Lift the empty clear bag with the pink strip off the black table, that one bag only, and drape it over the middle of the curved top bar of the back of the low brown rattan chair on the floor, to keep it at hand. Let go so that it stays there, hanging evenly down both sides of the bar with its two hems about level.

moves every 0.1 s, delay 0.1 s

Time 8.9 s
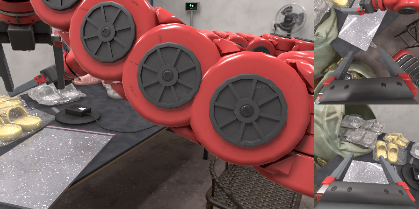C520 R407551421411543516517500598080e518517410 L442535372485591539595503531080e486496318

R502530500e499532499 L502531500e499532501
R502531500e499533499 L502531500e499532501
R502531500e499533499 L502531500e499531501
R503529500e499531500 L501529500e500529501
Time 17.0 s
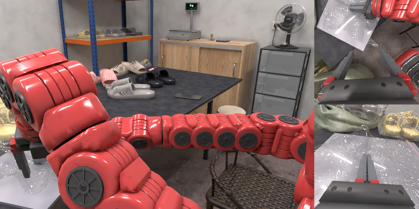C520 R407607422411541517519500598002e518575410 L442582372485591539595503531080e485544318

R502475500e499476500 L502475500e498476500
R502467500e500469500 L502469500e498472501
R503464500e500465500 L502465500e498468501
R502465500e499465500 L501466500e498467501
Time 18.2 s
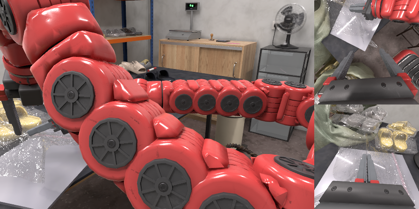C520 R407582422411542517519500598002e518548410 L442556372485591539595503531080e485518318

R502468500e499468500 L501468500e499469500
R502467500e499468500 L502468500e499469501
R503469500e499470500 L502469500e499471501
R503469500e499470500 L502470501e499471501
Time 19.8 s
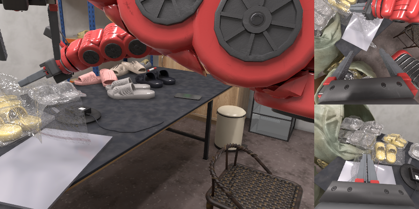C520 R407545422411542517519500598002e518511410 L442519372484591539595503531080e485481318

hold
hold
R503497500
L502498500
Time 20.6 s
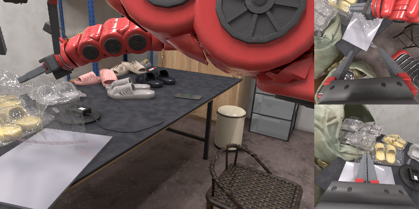C520 R407543422411542517519500598002e518509410 L442517372485591539595503531080e485479318

hold
hold
hold
hold
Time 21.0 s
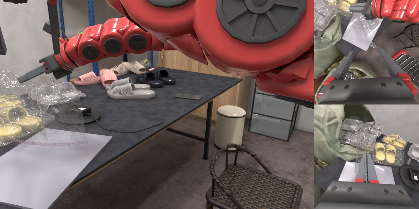C520 R407543422411542517519500598002e518509410 L442517372485591539595503531080e485479318

hold
hold
hold
hold
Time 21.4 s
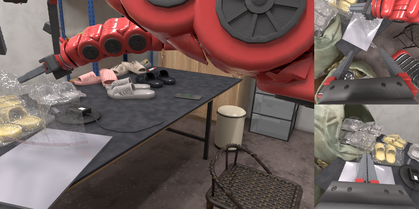C520 R407543422411542517519500598002e518509410 L442517372485591539595503531080e485479318

hold
hold
hold
hold
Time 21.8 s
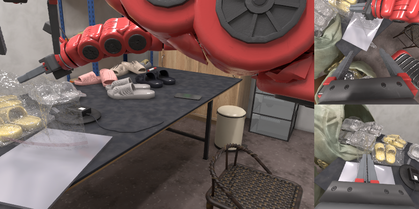C520 R407543422411542517519500598002e518509410 L442517372485591539595503531080e485479318

hold
hold
hold
R508498507500501500500e503498506
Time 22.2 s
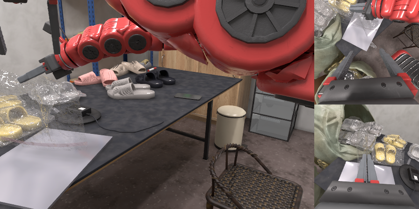C520 R407543422411542517519500598002e518509410 L442517372485591539595503531080e485479318

R514498516501504500500e509502512
R525499529501507501500e519514520 Le499500500
R534501541501510501500e525528522
R542499551500512501500e530537521
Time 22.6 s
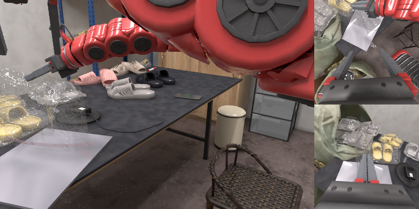C520 R411543427412542522524499597002e521511413 L442517372485591539595503531080e485479318

R547497558500514501500e532534518
R550497562500516501500
R551497565500517501500
R552496564501517501500
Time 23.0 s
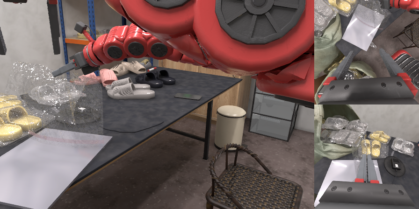C520 R425542444415541533537500593002e531522419 L442517372485591539595503531080e485479318

R553498564501518501500e520528494
R555499562501518501500e515529488
R558501561501519501500e510529484
R561502558501519500500e511525483
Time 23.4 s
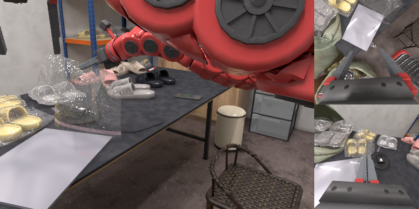C520 R440541463421540547552500585002e539530418 L442517372485591539595503531080e485479318

R563502556501519500500
R565502552501520499500
R567502549501520499500
R569501545502520499500
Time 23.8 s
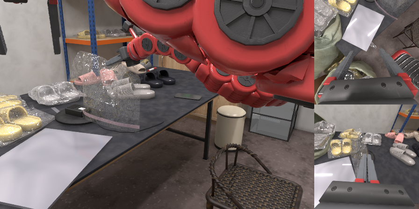C520 R459542481432539562567501574002e543536414 L442517372485591539595503531080e485479318

R570499543502520500500e511506490
R571501541502520500500e514499490
R571500539501520500500e513496492
R572502537501520500500e511498495
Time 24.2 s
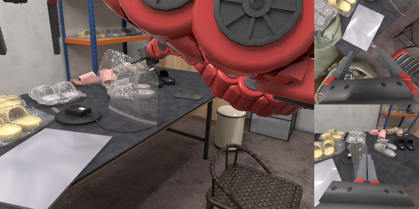C520 R480542494445538575581500559002e547538410 L442517372485591539595503531080e485479318

R574504534500520499500
R576505530500521499500
R577508526500521499500
R579510522500521499500e507510493
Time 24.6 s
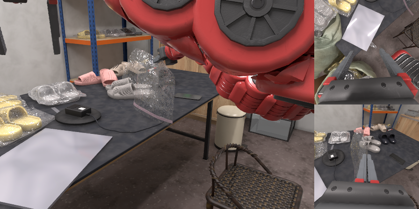C520 R503544505462538584591501541002e551538408 L442517372485591539595503531080e485479318

R580512518500521499500e507514496 Le499500503
R581513515499521499500e507525503
R580513512499521499500e508530508
R579514509499522499500
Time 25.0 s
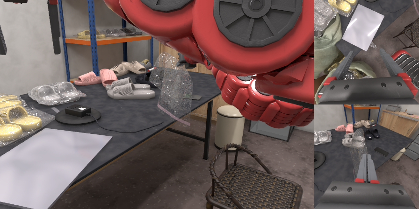C520 R528548511481539590598501521002e554541406 L442517372485591539595503531080e485479318

R577515507499522499500
R576519504499521499500
R574523501499521499500
R573526498499521500500e517524501
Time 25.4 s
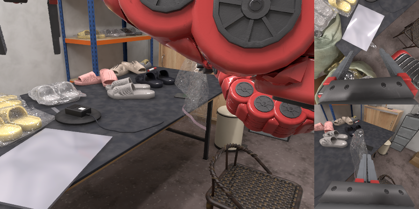C520 R551554513501540592600500499002e557550408 L442517372485591539595503531080e485479318

R570529495499520500500e517522498
R567533491499520500500e518523496
R564536488499519500500
R561537486499519500500
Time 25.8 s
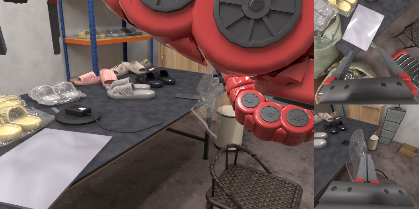C520 R573564512520541589597501477002e563557408 L442517372485591539595503531080e485479318

R560539485498518500500
R557538485498518500500
R554537485498517500500e522524497
R545532486499514500500e518520497
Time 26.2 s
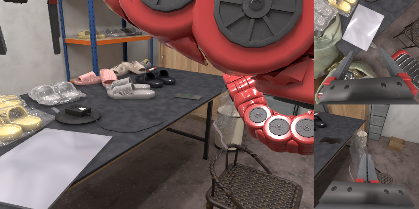C520 R591576508537542583591500459002e571566406 L442517372485591539595503531080e485479318

R535524489499511500500
R522515493
hold
hold
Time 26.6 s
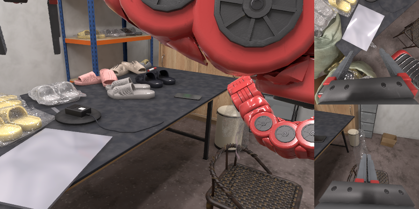C520 R602583505546543578586499449002e576572405 L442517372485591539595503531080e485479318

R502500500
hold
hold
hold
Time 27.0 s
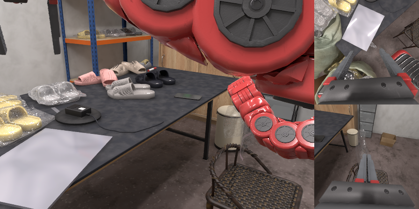C520 R602584504547543577586499449002e576572406 L442517372485591539595503531080e485479318

hold
R502499500
hold
hold
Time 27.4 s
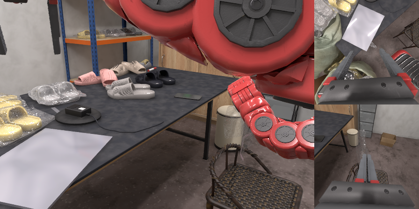C520 R602584504547543577586499449002e576572406 L442517372485591539595503531080e485479318

R501499500
hold
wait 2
Re502503503
Re506507505
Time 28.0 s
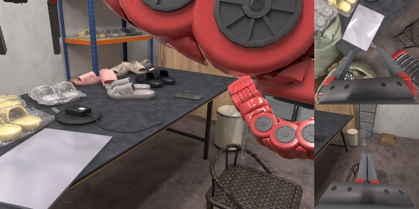C520 R602584504547543577586499449002e576572406 L442517372485591539595503531080e485479318

Re509510507
Re511511508
R501505500
R501513500
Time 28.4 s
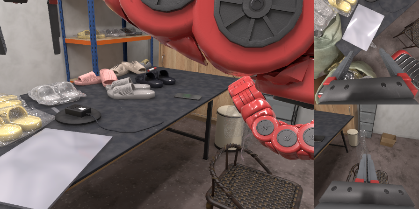C520 R602584504546543577586499449002e579574407 L442517372485591539595503531080e485479318

R500525500499500501500
R500538500
R499547500499500502500
R499552501499500502500
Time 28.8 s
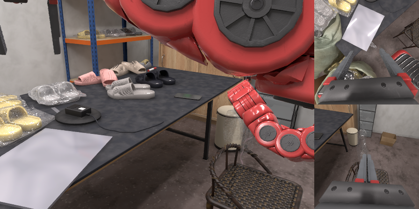C520 R602590505547543577586499448002e582578407 L442517372485591539595503531080e485479318

R494551504498500502500
R486547509
R476537515498500502500
R469524521498500502500
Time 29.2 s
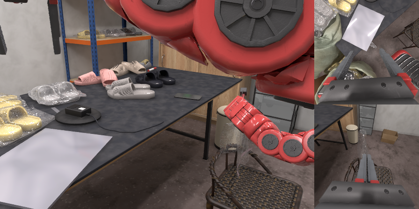C520 R600606506547544576585500448002e585584408 L442517372485591539595503531080e485479318

R464513526
R462505528498500502500
R461502528498499502500
R460500529498499502500
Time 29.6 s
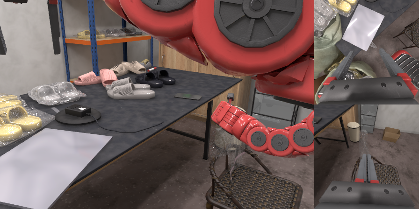C520 R590612513547546575585500447002e579584417 L442517372484591539595503531080e485479318

R460501529
R460505529498499502500
R467514524
R477526517
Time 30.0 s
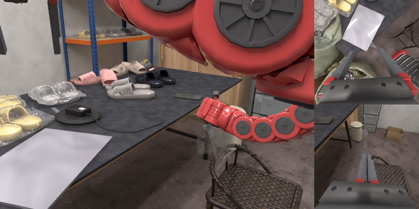C520 R577613522547547575585500447002e572580429 L442517372484591539595503531080e485479318

R489537508498499502500
R499544501
R504545497498500502500
R507544495
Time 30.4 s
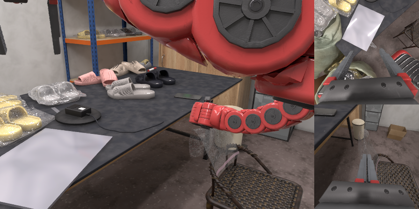C520 R571623526546548575585500448002e569579436 L442517372484591539595503531080e485479318

R507543493
R508539494
R508535494
R507532495
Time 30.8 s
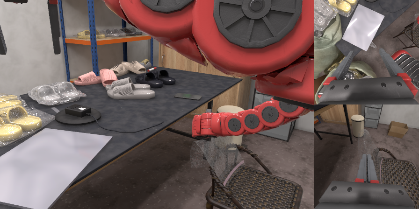C520 R573637525546549574585500448002e570582439 L442517372484591539595503531080e485479318

R507529496499499501500
R506527494
R507519495498500501500
hold
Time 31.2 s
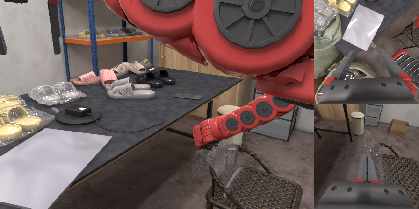C520 R575647524545549575586500449002e568581442 L442517372484591539595503531080e485479318

hold
hold
hold
R502499499500500500500
